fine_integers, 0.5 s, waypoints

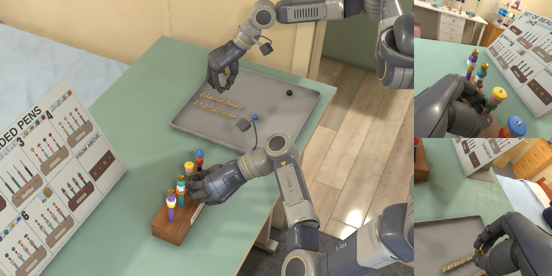R 496 -414 117, 0 0 -100, 92 40 0, 6, tips 15 34 124, 24 55 126, 6 55 126, -10 41 60, -21 40 54. L 538 -80 86, 74 -35 -57, -43 -90 0, 6, tips 15 -37 124, 22 -58 126, 4 -59 125, -12 -53 122, -27 -55 109. Base. Camera 393 808 1111, 9 -71 -70, -99 -12 0
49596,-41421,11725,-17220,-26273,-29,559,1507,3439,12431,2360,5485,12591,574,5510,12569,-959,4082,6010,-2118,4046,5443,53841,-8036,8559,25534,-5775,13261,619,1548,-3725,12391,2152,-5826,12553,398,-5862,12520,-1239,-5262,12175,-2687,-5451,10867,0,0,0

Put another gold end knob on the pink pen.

50952,-32556,15002,-12059,-28972,-103,0,1512,3947,12326,2284,5144,12481,565,5237,12458,-966,4093,5977,-2085,4052,5456,53841,-8056,8591,25520,-5764,13257,0,1679,-4931,11989,2082,-5090,12251,430,-5307,12280,-1239,-5285,12172,-2714,-5536,10871,-15,-14,0
